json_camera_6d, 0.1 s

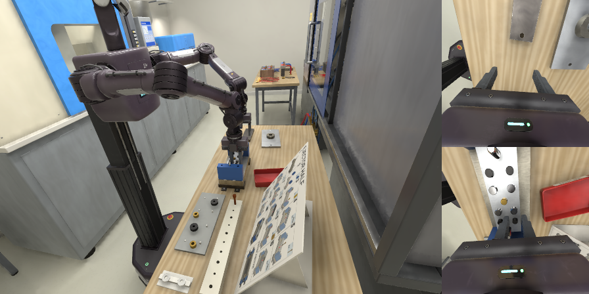R 71 70 945, 10 89 45, 96 3 -27, 26. L 124 -80 1214, 10 87 49, 96 3 -26, 78. Base. Camera 624, -10 -87 -49
{"right": {"position": [0.071, 0.070, 0.945], "rotation": [0.252, -0.458, 0.853, 0.963, 0.032, -0.267], "gripper": 0.026}, "left": {"position": [0.124, -0.080, 1.214], "rotation": [0.242, -0.497, 0.834, 0.965, 0.031, -0.261], "gripper": 0.078}, "base": [0.000, 0.000, 0.000]}

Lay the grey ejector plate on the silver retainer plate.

{"right": {"position": [0.070, 0.067, 0.943], "rotation": [0.251, -0.458, 0.853, 0.963, 0.031, -0.267], "gripper": 0.026}, "left": {"position": [0.125, -0.082, 1.217], "rotation": [0.242, -0.497, 0.834, 0.965, 0.031, -0.261], "gripper": 0.078}, "base": [0.000, 0.000, 0.000]}
